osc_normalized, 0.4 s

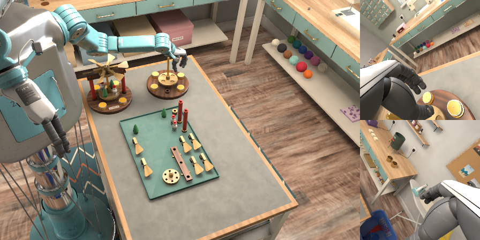R 440 -114 614, 0 0 -100, 100 -8 0, 96, tips 15 -12 123, 21 106 124, 4 106 125. L 129 727 156, 0 4 -100, 4 -100 -4, 34, tips 15 -23 124, 24 -71 126, 6 -72 125. Base. Camera 966 -324 1208, -42 54 -73, 76 65 4

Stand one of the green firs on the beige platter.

[0.000, 0.000, 0.000, 0.000, 0.000, 0.000, -1.00, 0.000, 0.000, 0.000, 0.000, 0.000, 0.000, 0.000, 0.000, 0.000, 0.076, -0.537, -0.063, -0.018, 0.000, 0.070, 0.29, 0.000, 0.000, 0.000, 0.000, 0.000, 0.000, 0.000, 0.000, 0.000, 0.000, 0.000, 0.000]
